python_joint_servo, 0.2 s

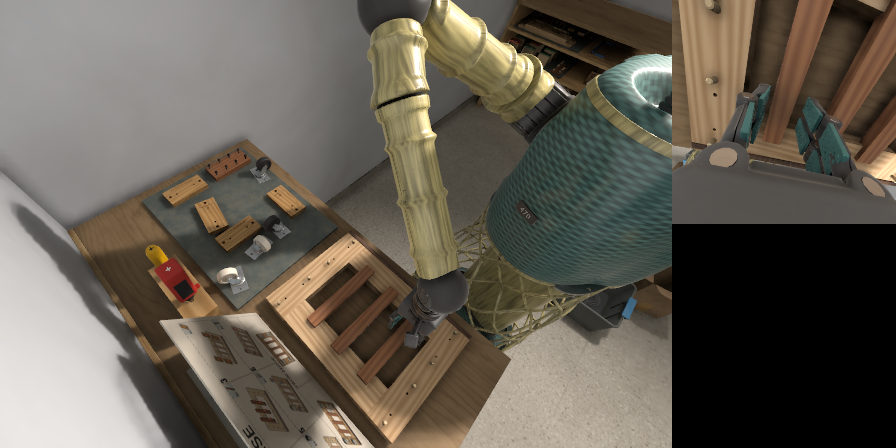R joints 121 6 53 118 -73 -49 71, 531 120 919, 1 -1 -100, 41 -91 1, 46. Torso joints 666. Base. Camera 821 259 1652, -25 -52 -81, -94 33 8
arm.servo_j([2.106, 0.104, 0.920, 2.064, -1.281, -0.858, 1.243])
arm.gripper.move(0.046)
torso.move(0.666)
base.move(0.000, 0.000, 0.000)

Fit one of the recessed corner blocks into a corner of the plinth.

arm.servo_j([2.131, 0.148, 0.926, 2.079, -1.256, -0.880, 1.262])
arm.gripper.move(0.049)
